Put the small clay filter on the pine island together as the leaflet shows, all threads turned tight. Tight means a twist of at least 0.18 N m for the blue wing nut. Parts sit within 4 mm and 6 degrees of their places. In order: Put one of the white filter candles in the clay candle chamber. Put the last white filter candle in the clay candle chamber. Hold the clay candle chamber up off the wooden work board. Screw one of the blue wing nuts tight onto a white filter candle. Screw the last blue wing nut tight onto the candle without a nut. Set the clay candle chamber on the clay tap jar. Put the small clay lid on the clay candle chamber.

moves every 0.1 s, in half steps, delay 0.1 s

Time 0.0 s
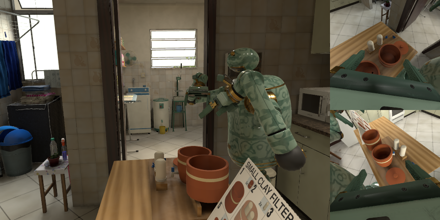C511 R547556564478561423403498526110e552561668 L550554482445566551573508568110e609581432

hold
B499503501
B498510505
B496520510
B493529514
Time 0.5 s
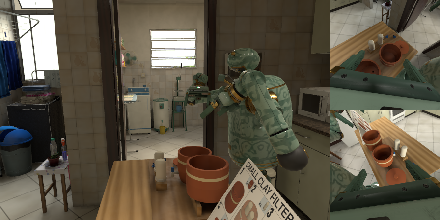C511 R548556561479560423403498525110e552561665 L551554479444566550572508569110e610581430

B491536516
B491540518
B491540518
R500500500 L500500500 B491538517
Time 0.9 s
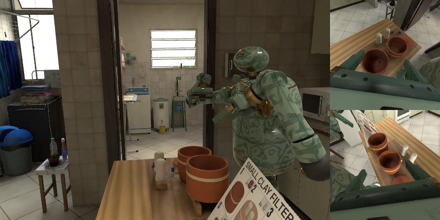C511 R552556540483560422402498520110e550561646 L560554458442566547568508573110e620581415

B492533515
B494526512
B496516508
B499507504
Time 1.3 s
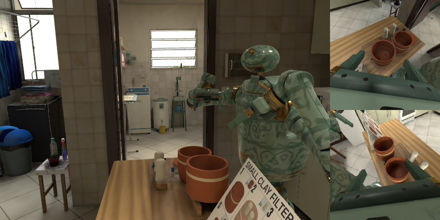C511 R556556522486561422401498515110e550561628 L567554441440566545565508576110e630581399

hold
hold
hold
hold
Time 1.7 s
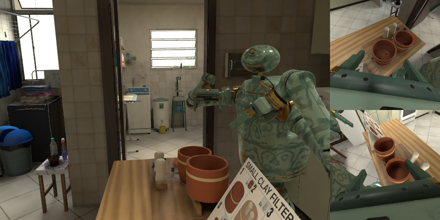C511 R556556522487561421401498515110e550561626 L568554441440566545565508576110e631581398

hold
hold
R480496498502496498500 L485506486500500500495
R458492496502492496500 L467512471500500500483
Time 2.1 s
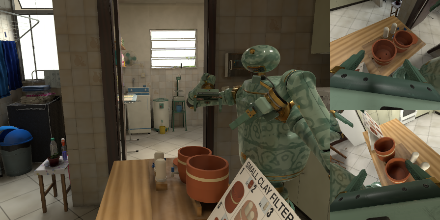C511 R555556522487561422401498515110e550561625 L567554440440566545565508576110e631581398

R435498508505488494500 L444516458
R419506524507484495500 L426520457498500498487
R417514544505484494500 L416518474496500498500
R422524559505486494500 L414512498496500498493
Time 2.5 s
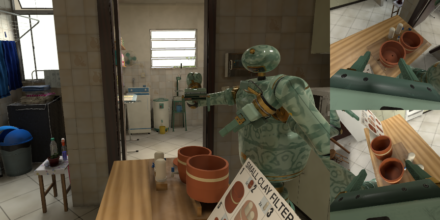C511 R540556525498564423400502504110e550560627 L554558432441567545565507575080e631578396

R431530568504488496500 L426502537494500497500
R439534570502490496500 L443492569494500497500e456426480
R452534562502492496500 L466486575496498498500
R461530550502494498500 L485484569498498498500
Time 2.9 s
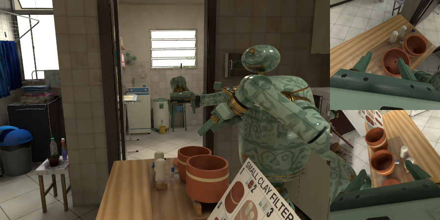C511 R525563539508565425400506496110e555561634 L539559441444571542566508575073e623564392

R465528545502494498500 L492486563498500498497e445488503
R461544548502492496500 L492482578e408516519
R454562554502490496500 L492478598498500498500
R457576552502488496500 L496480606494500495500
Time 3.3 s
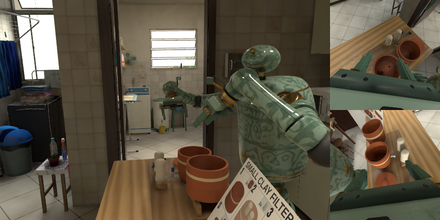C511 R516572550514566426401509489110e558562637 L537556457445573541565507575070e610559392

R464584541502488496500 L496482606495502493500
R473590526502490496500 L490490602495502491500
R481592514502490496500 L484502599493502491500
R487576505500492496500 L476514596489502489500
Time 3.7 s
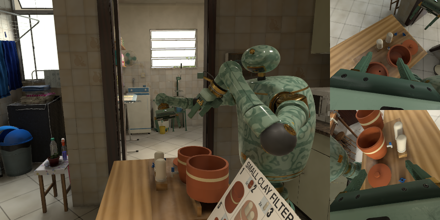C511 R509591558523566428403513481110e558566635 L534553480450578537566507574070e583555404

R494554499500496498500 L469526591487502485500
R498528498502498500500 L462538581486502483500
R500508500 L457548572486502483500
L450558561486502481500e452504576
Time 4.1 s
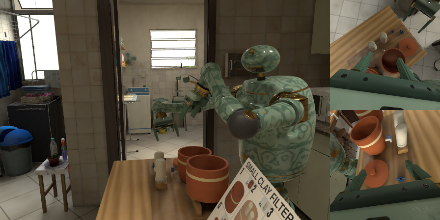C511 R507601558526566429404514478110e556570632 L527560499461587529568507573070e565549421

R502500500500500500500 L445564551484502480500e461508572
L444572541484502478500
L443574533484502478500
L441576524484502478500
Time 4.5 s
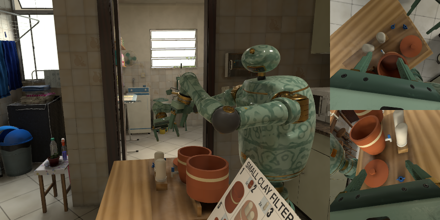C511 R507601558526566429404514478110e556570632 L515575510476596517570504571070e555549437

L440578518484502478500
L441576512484502480500
R500498500 L445572509486502483500
L455560506489502485500
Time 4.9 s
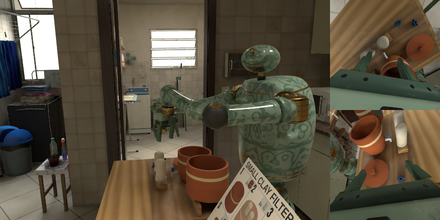C511 R507601558526566429404514478110e556570632 L502592515493600505572502569070e550549454

L466544503493502489500
L480526500497500494500
hold
hold
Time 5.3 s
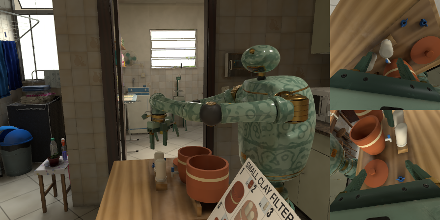C511 R507601558526566429404514478110e556569632 L496600516500600499572500569070e549550468

hold
hold
hold
L502514504
L503530506500502500500
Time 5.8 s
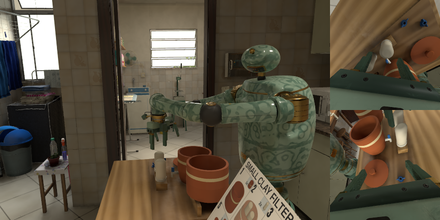C511 R507601558526566429404514478110e556569632 L496600516500600500572500569070e549550468

L503538506
L502538504
L502534502502500500500
L502530500
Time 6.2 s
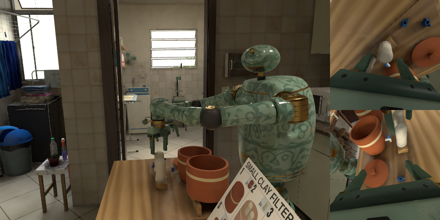C511 R507601558526566429404514478110e556569632 L496608517500600500573500569070e550554469

L500528498
L500526498
L502514500
hold
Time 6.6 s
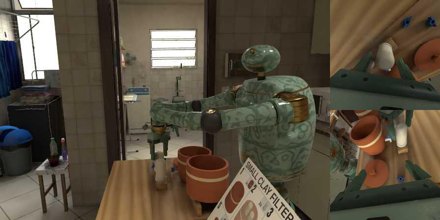C511 R507601558526566429404514478110e556569632 L496614517500600500573499569070e550558469

hold
L502498500500500500460
L502500500500500500460
L500500500500500500460
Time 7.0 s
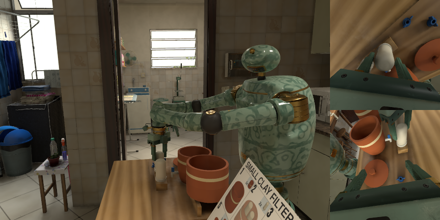C511 R507601558526566429404514478110e556569632 L496615517500600500573500569047e550559469

L500500500500500500490
L500500500500500500490
L500500500500500500490
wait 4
L500480500
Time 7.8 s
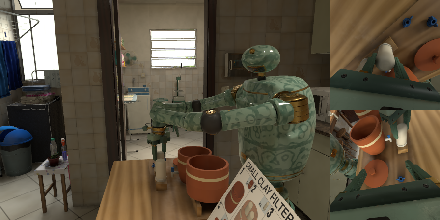C511 R507601558526566429404514478110e556569632 L496615517501600501573499569047e550558469

L502458500
L504442498
L509432495500502500500
L519422486500508500500
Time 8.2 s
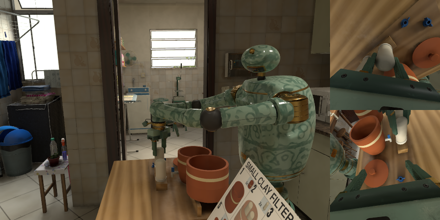C511 R507601558526566429404514478110e556569632 L496607517500600501573499568047e550554468

L533414475500514500500
L542414464500520500500
L547418454498524498500
L550426445498524498500
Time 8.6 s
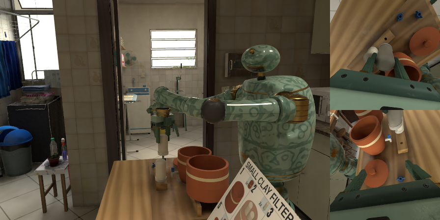C511 R507601558526566429404514478110e556569632 L502589512499600501580500561047e550544458

L552432437500526498500
L553440431500528498500
L554446425498528498500
L558454423498528498500e540478422
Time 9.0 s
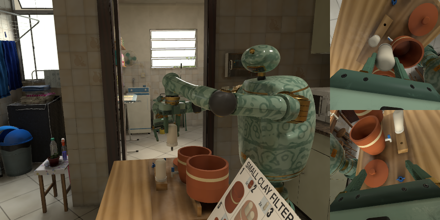C511 R507601558526566429404514478110e556570632 L513575498499600500590501544047e555534441

L562464422500528498500
L570476424500528498500
L576484427498528498500
L579496435498526498500
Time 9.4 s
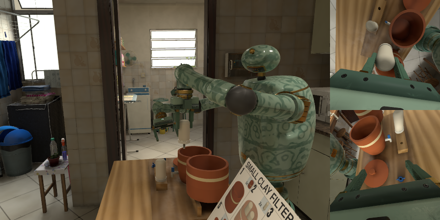C511 R507601558526566429404514478110e556570632 L526567482499600500597501523047e565530423

L576504443500524498500
L563508456500520498500
L545508470498512498500
L523504486498506498500
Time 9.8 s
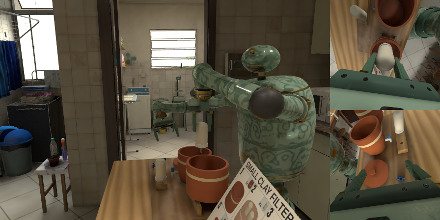C511 R507601558526566429404514478110e556570632 L542567469499600500600501506047e578531409

hold
hold
hold
hold
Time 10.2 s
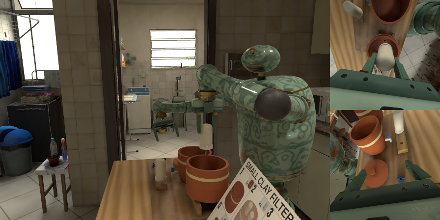C511 R507601558526566429404514478110e556570632 L545568467500600499600500503047e580531407

hold
L502498500
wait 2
L498514496502500500500
L495534493
L494552495502500498500
L496566498
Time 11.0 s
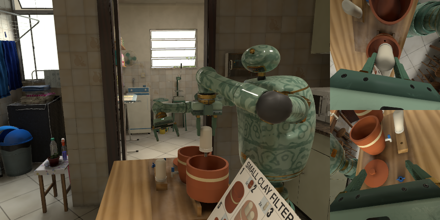C511 R507601558526566429404514478110e556570632 L544572466500600500600500503047e580534406

L500572500502500500500
L502572500
L502572500
L502568500
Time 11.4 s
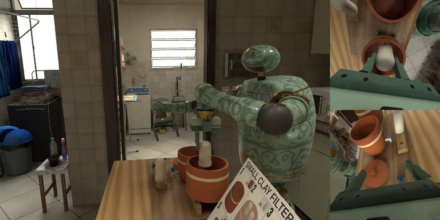C511 R507601558526566429404514478110e556570632 L543587466501600502600499503047e581543405

L502554500
L502538500
L502520500
hold
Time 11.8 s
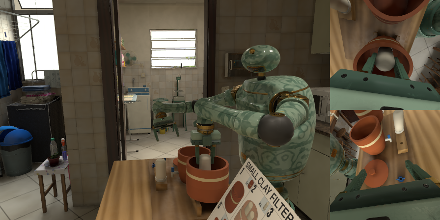C511 R507601558526566429404514478110e556570632 L543600466501600502600499503047e581549404

hold
hold
L500500500
L500504500500502500500
L500508500
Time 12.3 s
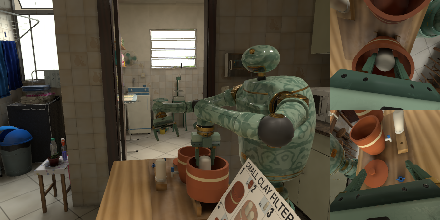C511 R507601558526566429404514478110e556570632 L543601466501600502600499503047e581549404

L500508498
L500508498
L500510500
L500510502
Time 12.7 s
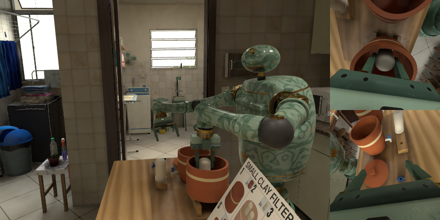C511 R507601558526566429404514478110e556570632 L543604466501600502600499503047e582550404

L502510500
L502508500
L502508500
L502510500
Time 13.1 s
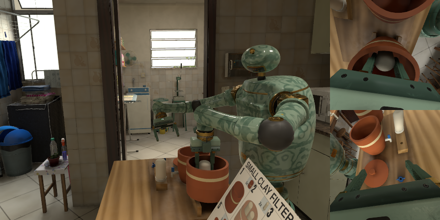C511 R507601558526566429404514478110e556570632 L543606466501600502600499503047e582552404

L502510500
L500508500
L500510500
L502510500
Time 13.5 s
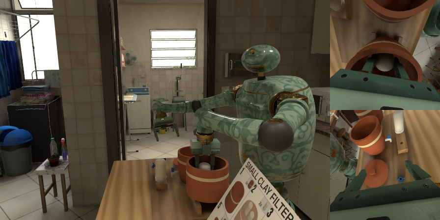C511 R507601558526566429404514478110e556570632 L543609466501600502600499503047e582553404

L502508500
L502506500
hold
L500498500
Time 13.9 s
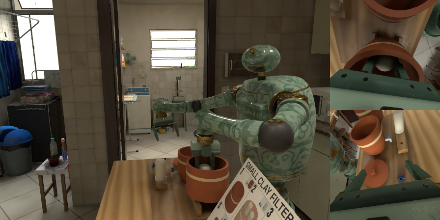C511 R507601558526566429404514478110e556569632 L543610466500600501600500503047e582554404

hold
hold
hold
hold
hold
